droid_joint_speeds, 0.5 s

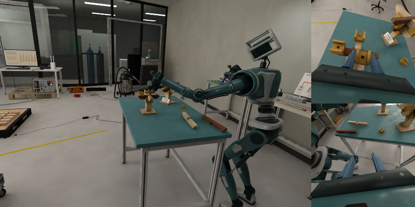R joints 43 56 -22 118 -63 83 -40, 373 -155 1049, -5 82 -58, 100 6 0, 50. L joints 56 50 0 49 -109 82 -53, 605 558 1000, 70 -35 -62, -44 -90 0, 40. Torso joints 350. Base. Camera -472 1461 1325, 72 -63 -30, -65 -76 5

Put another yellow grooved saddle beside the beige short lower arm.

[0.00, 0.00, 0.00, 0.00, 0.00, 0.00, 0.00, 0.55, 0.04, 0.01, -0.02, -0.11, -0.01, -0.03, -0.07, 0.73, 0.000, 0.000, 0.000, 0.000]
